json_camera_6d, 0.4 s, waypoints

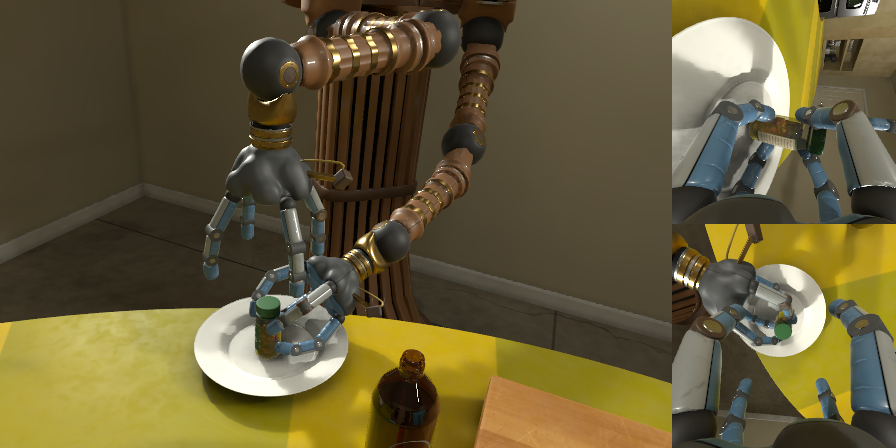R -105 46 796, -7 89 45, -86 18 -48, 159, tips 0 -85 186, 94 0 183, 0 94 184, -94 0 184. L -111 180 868, -76 52 -39, 30 -26 -92, 54, tips 0 36 178, 34 3 178, -2 -38 178, -39 0 179. Camera 614, 7 -89 -45
{"right": {"position": [-0.105, 0.046, 0.796], "rotation": [0.505, 0.416, -0.756, -0.861, 0.176, -0.478], "gripper": 0.159, "thumb": [0.000, -0.085, 0.186], "index": [0.094, 0.000, 0.183], "middle": [0.000, 0.094, 0.184], "ring": [-0.094, 0.000, 0.184]}, "left": {"position": [-0.111, 0.180, 0.868], "rotation": [0.576, 0.816, -0.046, 0.295, -0.260, -0.919], "gripper": 0.054, "thumb": [0.000, 0.036, 0.178], "index": [0.034, 0.003, 0.178], "middle": [-0.002, -0.038, 0.178], "ring": [-0.039, 0.000, 0.179]}}

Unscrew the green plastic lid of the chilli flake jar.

{"right": {"position": [-0.105, 0.047, 0.795], "rotation": [0.505, 0.416, -0.756, -0.861, 0.176, -0.478], "gripper": 0.159, "thumb": [0.000, -0.089, 0.183], "index": [0.105, 0.000, 0.178], "middle": [0.000, 0.106, 0.179], "ring": [-0.106, 0.000, 0.179]}, "left": {"position": [-0.111, 0.182, 0.869], "rotation": [0.587, 0.808, -0.042, 0.289, -0.258, -0.922], "gripper": 0.039, "thumb": [-0.001, 0.030, 0.175], "index": [0.026, -0.005, 0.174], "middle": [0.005, -0.030, 0.174], "ring": [-0.026, 0.004, 0.174]}}
